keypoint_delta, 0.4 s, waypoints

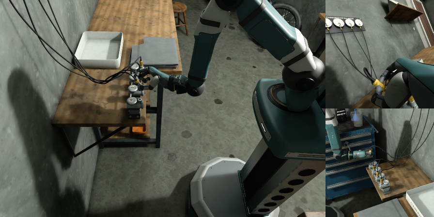R -85 599 668, -90 31 -31, -39 -27 88, 1, tips 18 35 105, 19 57 108, 7 46 63. Base. Camera 771, 3 74 67, 100 -4 0

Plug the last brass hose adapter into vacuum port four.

R511567503488433495493439488t502509496i502490494m500500499 B500500500
